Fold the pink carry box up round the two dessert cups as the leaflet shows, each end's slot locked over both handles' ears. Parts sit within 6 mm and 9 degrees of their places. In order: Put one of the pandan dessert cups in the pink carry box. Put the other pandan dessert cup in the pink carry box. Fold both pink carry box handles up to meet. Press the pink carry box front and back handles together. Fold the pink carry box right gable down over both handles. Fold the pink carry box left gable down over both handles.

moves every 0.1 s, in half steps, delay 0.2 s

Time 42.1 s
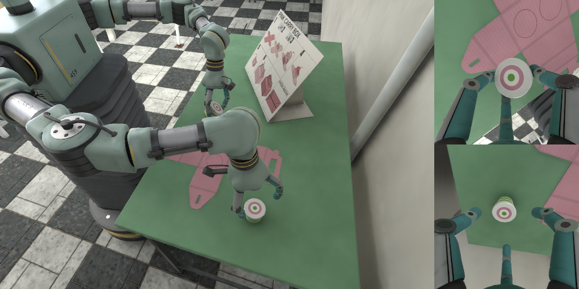C550 R516633314519598494558494581097t500443646i549528647m451528647e433573314 L489640412498597476458477412044t500550646i518488650m486490649e459580490

L507504457489530466500
L507504457489530466500
L507504457489530466500
L507504457489530466500
L507504457489530466500
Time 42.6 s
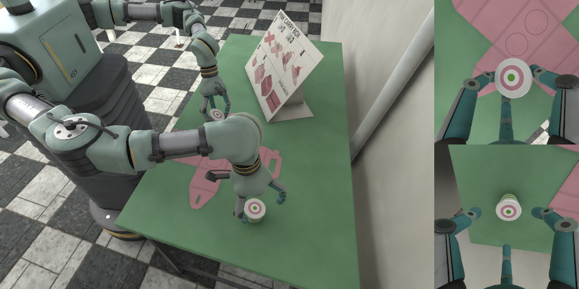C550 R516633314520598494558493581097t500443646i549528647m451528647e433573314 L491641402515593466435484426044t500550646i518488650m486490649e459583488

L507504457489528466500
L509502456489528466500
L510504457489530466500
L510502457487530467500
L507504460488528469500
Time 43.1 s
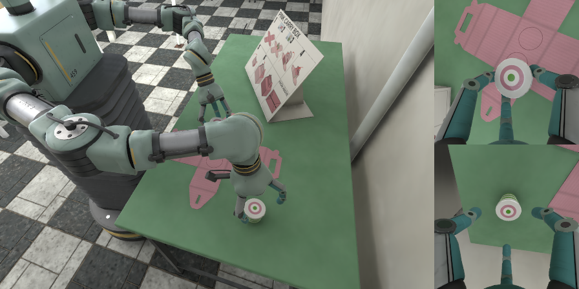C550 R516633314520598494558493581097t500443646i549528647m451528647e433573314 L494642392529584454418497443044t500550646i518488650m486490649e458588487

L504502472492520476500
hold
hold
hold
hold
